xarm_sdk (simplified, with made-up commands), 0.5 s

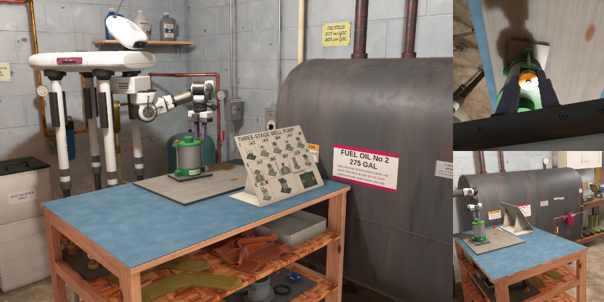R 577 -137 194, 0 0 -100, 93 -37 0, 27. Base. Camera 1122 -1962 542, -22 95 -21, 97 22 -1
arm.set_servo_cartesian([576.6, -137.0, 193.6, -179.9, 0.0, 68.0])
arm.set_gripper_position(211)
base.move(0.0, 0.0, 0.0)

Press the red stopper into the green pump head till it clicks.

arm.set_servo_cartesian([576.6, -137.0, 194.1, -179.9, 0.0, 67.0])
arm.set_gripper_position(319)
